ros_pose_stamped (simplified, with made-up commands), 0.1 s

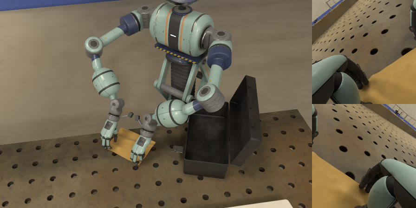R 605 -46 16, 2 1 -100, 99 10 2, 35, tips 15 22 125, 24 71 125, 6 71 125, -10 40 66. L 587 124 15, 1 0 -100, -99 -11 -1, 34, tips 14 -22 124, 23 -72 125, 7 -70 125, -10 -40 66. Camera 1162 731 1212, -54 -45 -71, -61 79 -4
right_pose: {position: {x: 0.6048, y: -0.0462, z: 0.0157}, orientation: {x: 0.671, y: 0.742, z: 0.011, w: 0.006}}
right_gripper: {position: 0.0346}
right_thumb: {thumb_x: 0.0151, thumb_y: 0.0216, thumb_z: 0.1245}
right_index: {index_x: 0.0241, index_y: 0.0709, index_z: 0.1252}
right_middle: {middle_x: 0.0062, middle_y: 0.0714, middle_z: 0.1250}
right_ring: {ring_x: -0.0101, ring_y: 0.0401, ring_z: 0.0660}
left_pose: {position: {x: 0.5865, y: 0.1240, z: 0.0146}, orientation: {x: -0.744, y: 0.668, z: -0.006, w: 0.005}}
left_gripper: {position: 0.0343}
left_thumb: {thumb_x: 0.0138, thumb_y: -0.0217, thumb_z: 0.1238}
left_index: {index_x: 0.0234, index_y: -0.0715, index_z: 0.1250}
left_middle: {middle_x: 0.0066, middle_y: -0.0705, middle_z: 0.1252}
left_ring: {ring_x: -0.0099, ring_y: -0.0401, ring_z: 0.0660}

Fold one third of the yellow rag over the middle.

right_pose: {position: {x: 0.6039, y: -0.0463, z: 0.0114}, orientation: {x: 0.671, y: 0.742, z: 0.010, w: 0.005}}
right_gripper: {position: 0.0338}
right_thumb: {thumb_x: 0.0154, thumb_y: 0.0218, thumb_z: 0.1246}
right_ring: {ring_x: -0.0102, ring_y: 0.0403, ring_z: 0.0656}
left_pose: {position: {x: 0.5851, y: 0.1252, z: 0.0091}, orientation: {x: -0.744, y: 0.668, z: -0.003, w: 0.004}}
left_gripper: {position: 0.0353}
left_thumb: {thumb_x: 0.0149, thumb_y: -0.0228, thumb_z: 0.1238}
left_index: {index_x: 0.0234, index_y: -0.0717, index_z: 0.1250}
left_middle: {middle_x: 0.0066, middle_y: -0.0700, middle_z: 0.1247}
left_ring: {ring_x: -0.0099, ring_y: -0.0402, ring_z: 0.0657}
